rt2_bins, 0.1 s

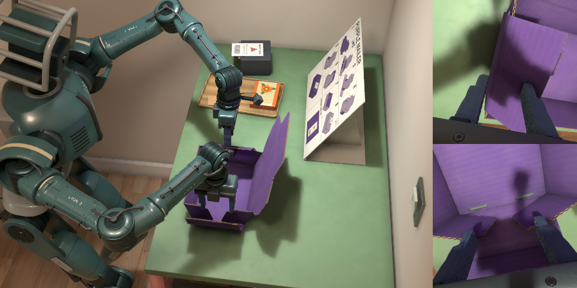R 521 -133 89, 1 2 -100, 100 -4 1, 70. L 520 104 126, 0 -10 -99, 0 -99 10, 41. Base. Camera 713 -1127 1391, -13 68 -72, 99 15 -3

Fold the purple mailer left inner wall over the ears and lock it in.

0 128 129 127 128 128 127 113 128 128 128 128 128 128 161 128 128 128
